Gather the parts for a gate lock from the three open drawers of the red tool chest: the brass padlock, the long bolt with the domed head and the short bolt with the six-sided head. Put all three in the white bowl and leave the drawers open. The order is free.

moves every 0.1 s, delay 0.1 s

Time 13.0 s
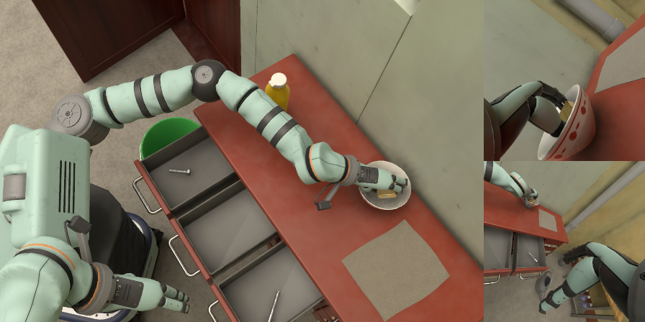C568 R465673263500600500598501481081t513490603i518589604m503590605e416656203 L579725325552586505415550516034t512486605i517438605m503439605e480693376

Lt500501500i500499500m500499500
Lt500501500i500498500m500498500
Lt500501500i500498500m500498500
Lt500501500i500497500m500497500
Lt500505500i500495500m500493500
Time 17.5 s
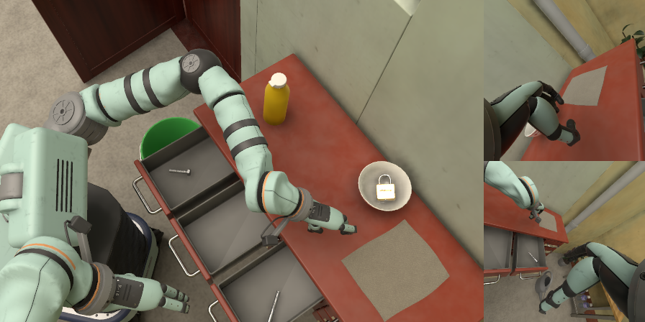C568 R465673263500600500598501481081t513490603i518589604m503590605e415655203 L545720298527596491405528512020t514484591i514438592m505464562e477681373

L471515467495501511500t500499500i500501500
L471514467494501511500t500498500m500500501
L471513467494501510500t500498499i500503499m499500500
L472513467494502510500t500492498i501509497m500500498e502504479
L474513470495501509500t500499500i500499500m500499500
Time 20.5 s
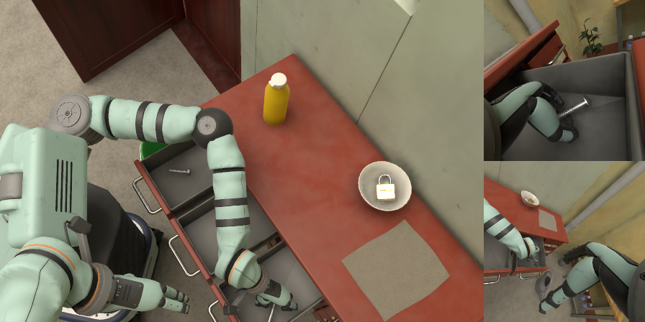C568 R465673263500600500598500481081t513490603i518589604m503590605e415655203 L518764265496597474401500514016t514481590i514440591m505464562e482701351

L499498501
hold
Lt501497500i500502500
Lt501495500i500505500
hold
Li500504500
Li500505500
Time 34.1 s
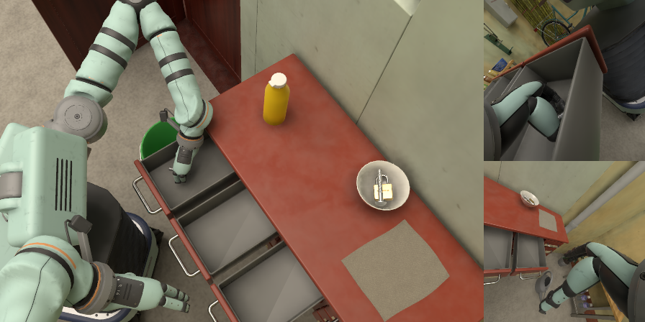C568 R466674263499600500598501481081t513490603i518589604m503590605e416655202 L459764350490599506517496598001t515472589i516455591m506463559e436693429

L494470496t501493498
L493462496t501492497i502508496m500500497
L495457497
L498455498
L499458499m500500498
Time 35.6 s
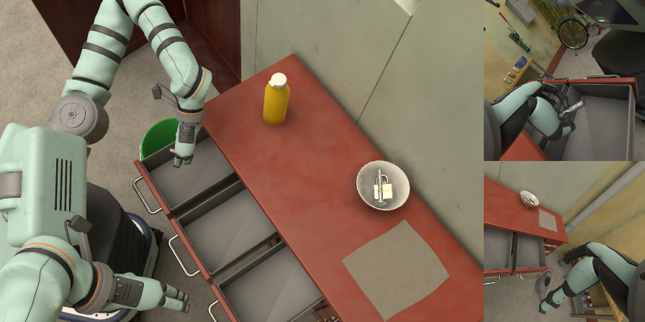C568 R466674263500600500598501481081t513490603i518589604m503590605e416655202 L467731346493600500501500600000t515472590i518456592m506462552e431688429

L536489494496483495500t502492496i501507496
L535489493496483495500
L535489493496483496500
L536490494496483495500
L536490494496483495500
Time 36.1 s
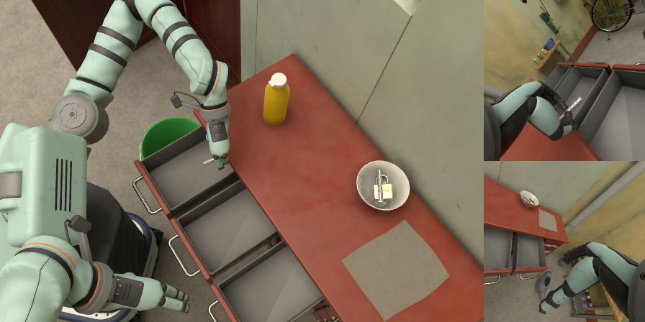C568 R466673263500600500598500481081t513490603i518589604m503590605e416655203 L488726343501600492469508595000t516472590i516455592m506462552e437689427

L535489493496483495500
L535489493496483495500e516498491
L535489493496483495500
L535489493496483495500
L535489493496483495500
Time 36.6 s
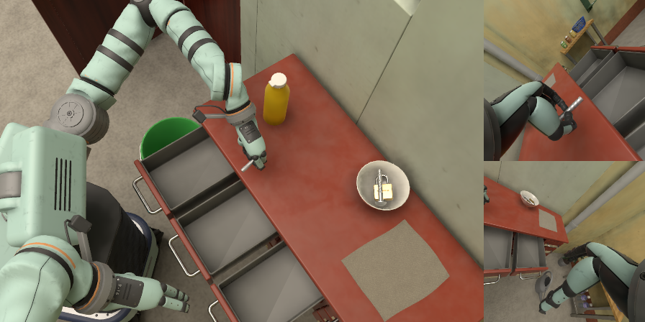C568 R465673263500600500598500481081t513490603i518589604m503590605e416655202 L509721339512598486442518580000t517472590i516456592m506462552e445689423

L535489493496483495500
L535489493496482495500
L535489493496482495500
L535489493496483495500
L536489493496483494500
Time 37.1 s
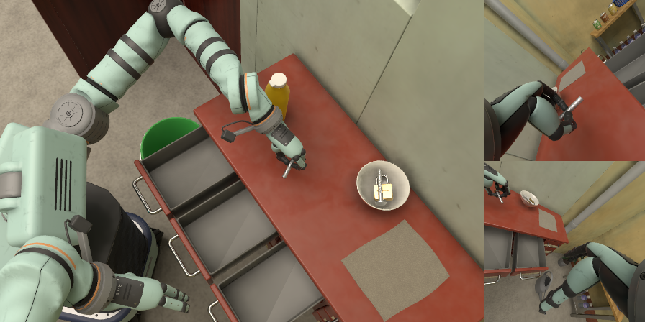C568 R466673263500600500598500481081t513490603i518589604m503590605e416655202 L529716336523596485421528555000t517472590i516456592m506462552e455689415

L536489492496483494500e521499477
L535490492496483495500e521498475
L535490492496483495500
L536491493496483495500t500492496
L536495493496483495500
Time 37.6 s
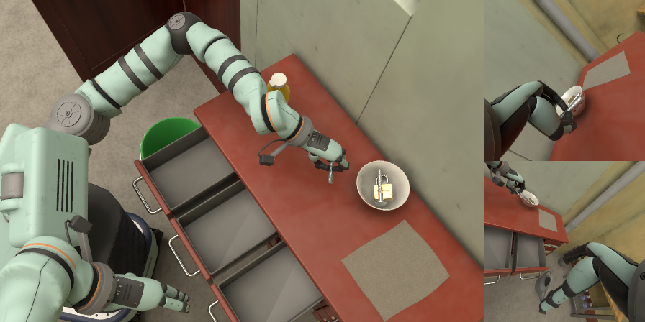C568 R466674263500600500598501481081t513490603i518589604m503590605e416655203 L550712332535593487411537526000t517472590i516456592m506462552e466689403

L537499492496482495500
L539507492497483495500
L539515492497484495500
L533520495498489496500
L524522498499494497500e510514475
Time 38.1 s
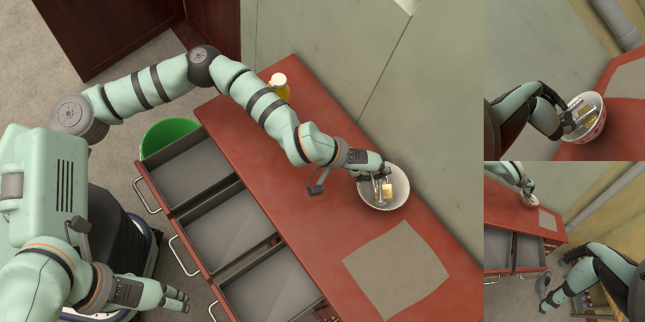C568 R466674263500600500598501481081t513490603i518589604m503590605e416655203 L572716328544590493410543495000t516472590i516455592m506462552e477693385

L513519500
L505513500
L501507500
L499501500
hold
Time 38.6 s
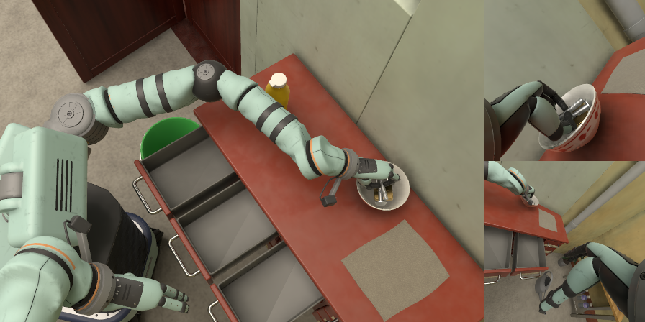C568 R465673263500600500598500481081t513490603i518589604m503590605e415655202 L578725328546589494411545492000t516472590i516455592m506462552e480698378

hold
hold
hold
hold
L498498501
hold
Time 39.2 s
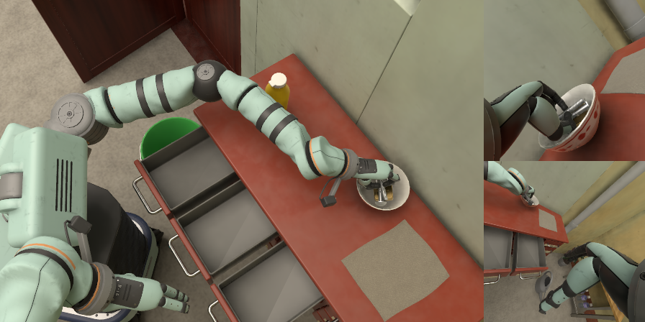C568 R465674263500600500598501481081t513490603i518589604m503590605e415655202 L578725328546589494411545492000t516472590i516455592m506462552e480698379

hold
hold
Lt500496498i501504497
Lt500499500i500501500
Lt500501500i500499500
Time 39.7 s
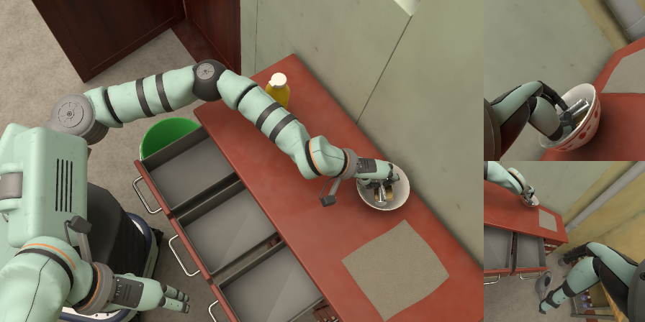C568 R465674263500600500598501481081t513490603i518589604m503590605e416655202 L578725328546589494411545492001t516472590i516455592m506462552e480698379

Lt500502500i500498500
Lt500503500i500498500
Lt500503500i500497500
Lt499508500i499490499m500501504
Lt499508500i499491499m500502506
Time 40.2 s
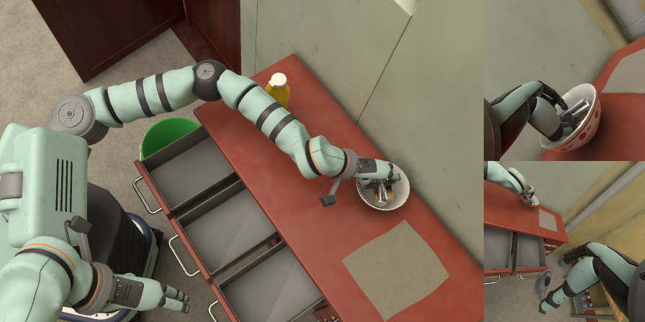C568 R465674263500600500598501481081t513490603i518589604m503590605e415655203 L578725328546589494411545492005t515475590i516452593m506462552e480698379

Lt498508500i499494499m500501507
Lm500500506
L497493500
L495482500m499500503
L488472499t500498500
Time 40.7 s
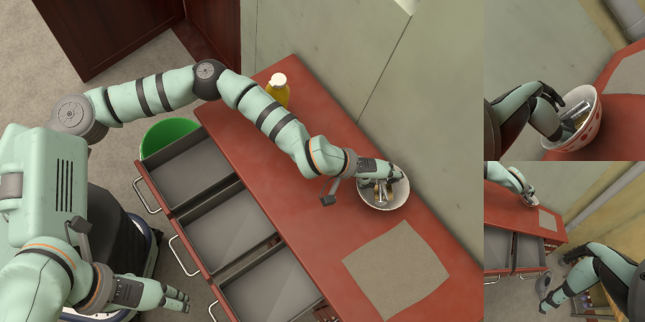C568 R466674263499600500598501481081t513490603i518589604m503590605e416655202 L577723328546589494411545492017t514483590i514444591m506463561e480698379

L478466497t500495500
L468467496t501493499
L462470495e490481514
L460471495t501497500
L459472495
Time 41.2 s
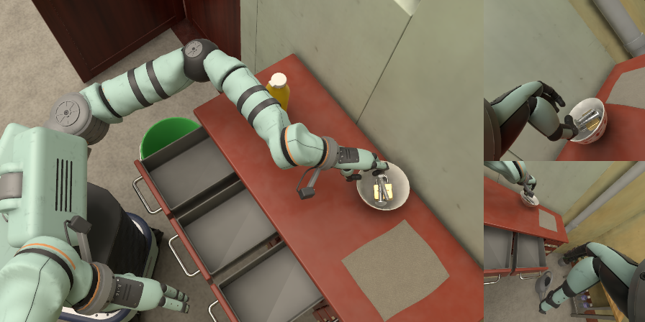C568 R465673263500600500598501481081t513490603i518589604m503590605e415655202 L563706326547588494412546492010t514477590i514444591m505464562e476689386

L463476495
L471480496
L481487498
L491493499
hold
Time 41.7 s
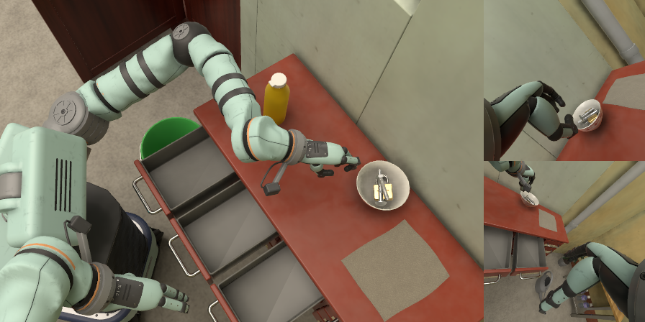C568 R465673263500600500598501481081t513490603i518589604m503590605e416655202 L547697324546588494411546492010t515477590i514444591m505464562e471682391

hold
hold
hold
L498498499
hold
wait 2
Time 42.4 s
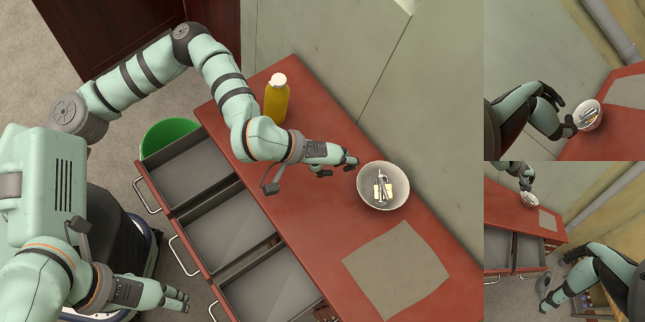C568 R465673263500600500598501481081t513490603i518589604m503590605e416655202 L547697324546589494411545492010t515477590i514444591m505464562e471682391

hold
hold
hold
hold
hold
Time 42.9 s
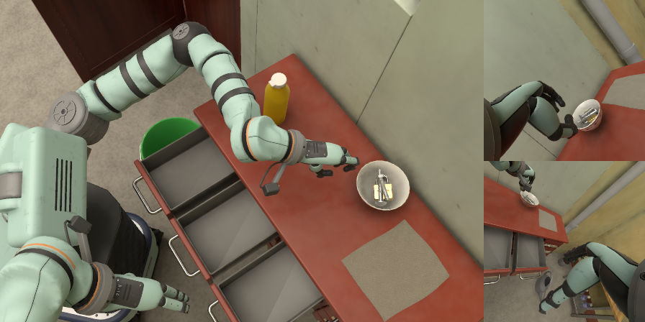C568 R465673263500600500598501481081t513490603i518589604m503590605e415655202 L547697324546589494411545492010t515477590i514444591m505464562e471682391

done
